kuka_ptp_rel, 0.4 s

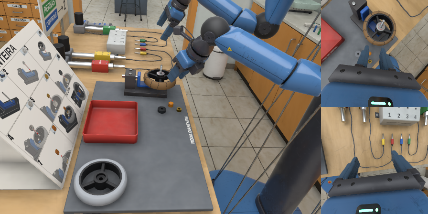R joints 29 1 112 0 -86 142, 473 -430 163, 40 -22 -89, 10 -96 28, 94. L joints -32 3 102 12 -76 157, 457 -79 130, 29 -43 -85, -83 -56 0, 32. Torso joints 830. Camera 617 651 532, -13 -80 -59, -99 9 10

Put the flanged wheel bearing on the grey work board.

R: PTP_REL {A1 -0.06, A2 -0.20, A3 0.37, A4 -0.04, A5 -0.09, A6 0.05}
L: PTP_REL {A1 -4.63, A2 11.20, A3 -10.51, A4 -1.42, A5 -0.06, A6 2.55}
L: GRIP(44.4)
